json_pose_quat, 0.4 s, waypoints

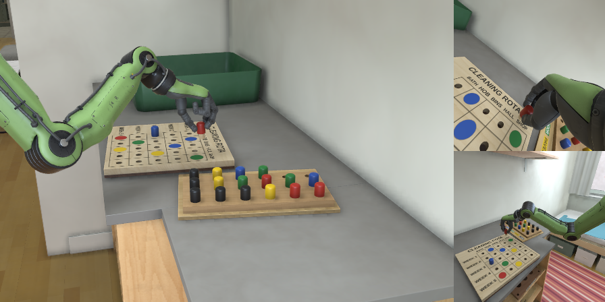R 576 -365 904, 19 -12 -97, 83 -51 23, 15, tips 15 31 124, 24 60 126, 6 61 125, -10 43 55. Base. Camera -363 -1194 1299, 73 58 -35, 62 -79 -1
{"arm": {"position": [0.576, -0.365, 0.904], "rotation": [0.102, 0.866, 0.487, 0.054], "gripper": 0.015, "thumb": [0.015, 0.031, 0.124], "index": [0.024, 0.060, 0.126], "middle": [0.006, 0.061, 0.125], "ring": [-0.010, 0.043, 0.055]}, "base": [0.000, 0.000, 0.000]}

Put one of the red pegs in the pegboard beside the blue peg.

{"arm": {"position": [0.575, -0.225, 0.894], "rotation": [0.087, 0.762, 0.637, 0.074], "gripper": 0.001, "thumb": [0.016, 0.042, 0.121], "index": [0.022, 0.053, 0.124], "middle": [0.006, 0.058, 0.124], "ring": [-0.010, 0.043, 0.056]}}
